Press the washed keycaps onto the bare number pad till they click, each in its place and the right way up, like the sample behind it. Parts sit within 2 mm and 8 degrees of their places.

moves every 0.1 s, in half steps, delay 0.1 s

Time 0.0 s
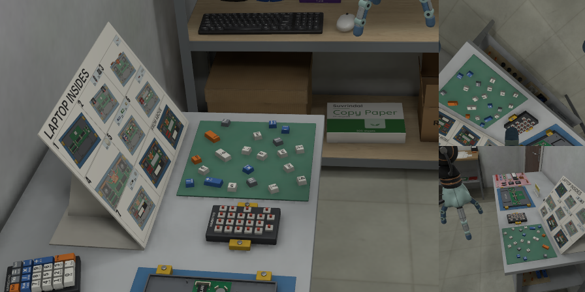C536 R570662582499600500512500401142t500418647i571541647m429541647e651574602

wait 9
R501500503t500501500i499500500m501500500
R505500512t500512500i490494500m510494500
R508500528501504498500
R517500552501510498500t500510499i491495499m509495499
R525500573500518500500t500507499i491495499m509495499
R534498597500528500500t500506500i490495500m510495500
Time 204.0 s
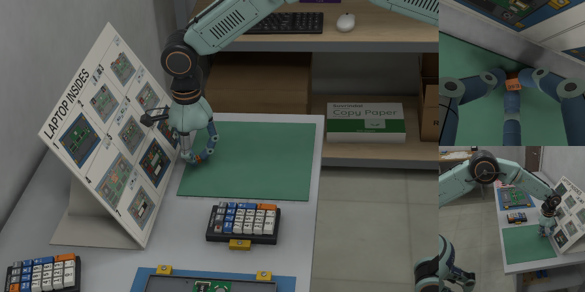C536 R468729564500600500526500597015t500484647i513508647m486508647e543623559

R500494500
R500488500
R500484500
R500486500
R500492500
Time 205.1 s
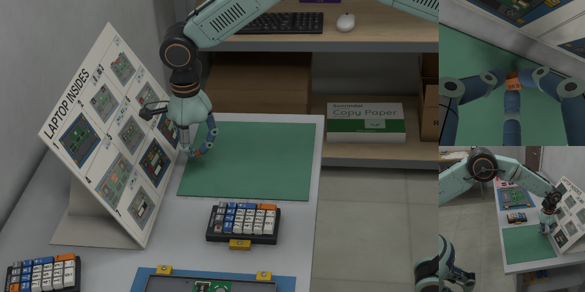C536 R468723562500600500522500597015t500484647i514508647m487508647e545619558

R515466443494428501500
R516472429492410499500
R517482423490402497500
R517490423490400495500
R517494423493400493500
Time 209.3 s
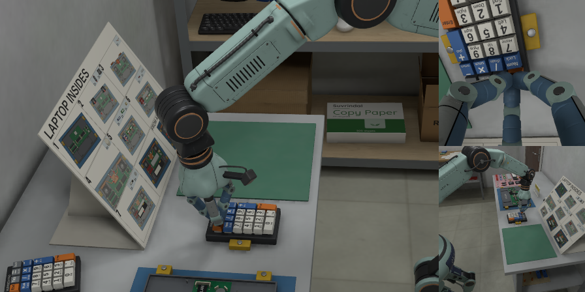C536 R482720505515598510420518443000t500493648i507504648m493504648e547623527

R500508500500528500500t500504497i494496497m505497497
R500508500500508500500i494496497
R500506500500482500500
R500502500500460500500t500505498
R500502498500450500500
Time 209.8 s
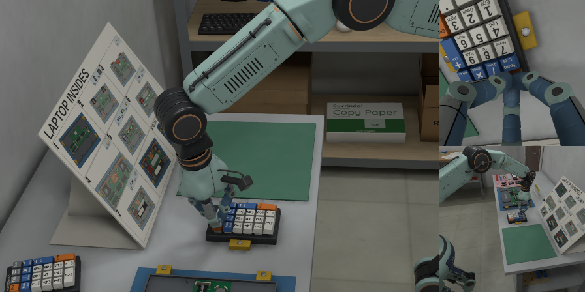C536 R482721505514598511421518441000t500493647i506504648m493504647e547623526

R500504498500452500500
R500510500500470500500
R502520502
R502526502t500504498i495498498m504498498
R502530502
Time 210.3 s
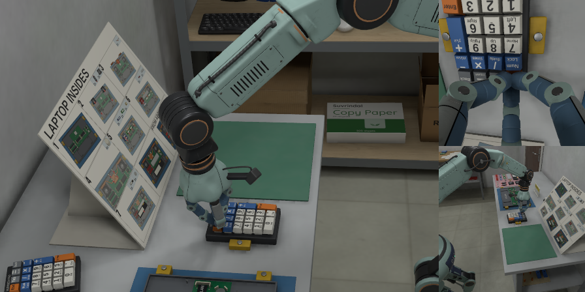C536 R482722504510599513437517425000t500492648i506503647m493503647e547623525

hold
R502526504
R504508504t500504498i496500499
R504488504m504500499
R502464504t500495499i504504500m497503500
R500440504t500479500i518511500m484510500
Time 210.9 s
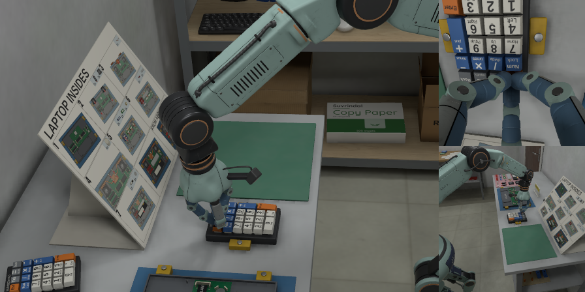C536 R482720505511598514437518425000t500492647i506504648m492504647e548621526

R505422516498500502500t500472500i527516500m476515500
R509410535494500505500t500475500i524514500m478513500
R516414566489502509500t500486499
R524432590489502509500i506503499
R526454599489500509500
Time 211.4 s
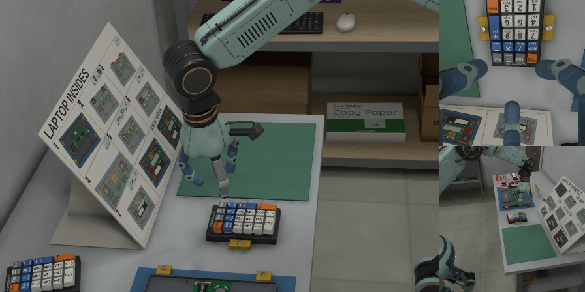C536 R485699515506600508435510424059t500461647i532520647m469518647e559602537

R524472596489500507500
R523486586492500505500t500501500i500499500m499500500
R518494570496500504500
R512498547498500502500
R508500529
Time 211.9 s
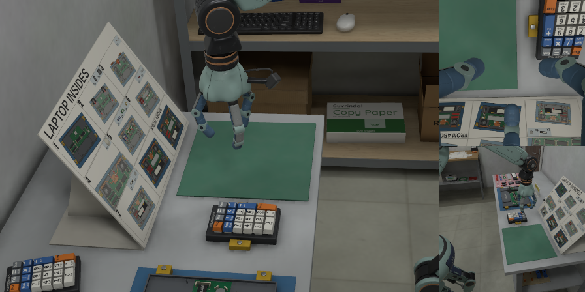C536 R490693537500600500435500424061t500461647i533519647m467519647e567591548

R503500512
hold
hold
hold
hold
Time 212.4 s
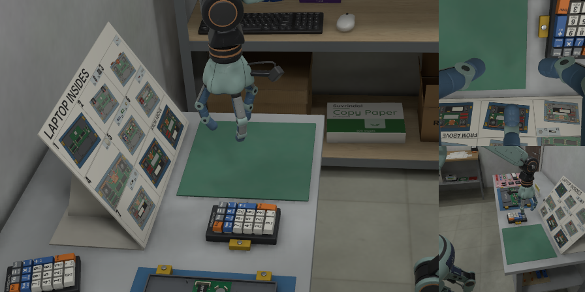C536 R491693540500600500435500424060t500462647i533519647m467519647e568591549

hold
hold
hold
hold
hold
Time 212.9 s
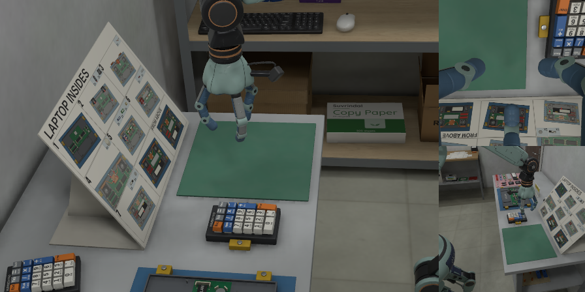C536 R491693540500600500435500424060t500462647i533519647m467519647e568591549

done
